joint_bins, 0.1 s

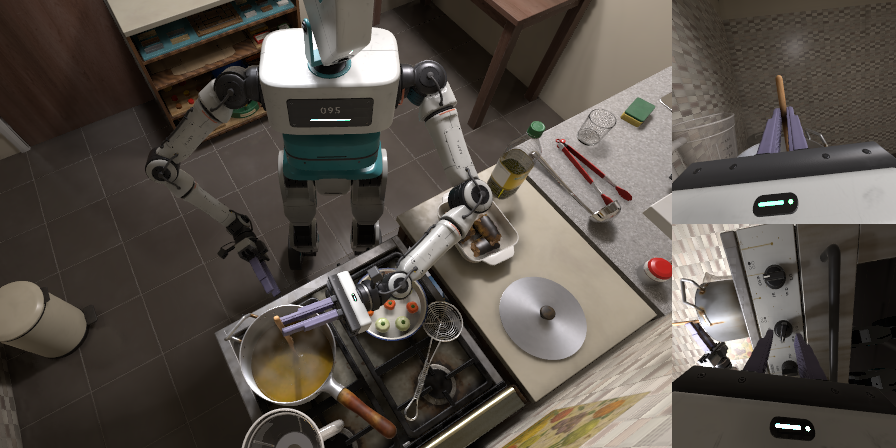R joints 31 52 -105 89 -97 -64 -101, 436 -185 795, 87 49 0, -15 26 -96, 40. L joints 64 23 -72 72 -2 23 -112, 635 -96 1130, 38 -91 16, -92 -38 0, 11. Torso joints 400. Base. Camera 864 13 1978, -48 0 -88, 1 100 -1

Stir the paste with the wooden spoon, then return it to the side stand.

128 128 128 128 128 128 128 79 132 119 127 112 130 133 126 1 128 128 128 128
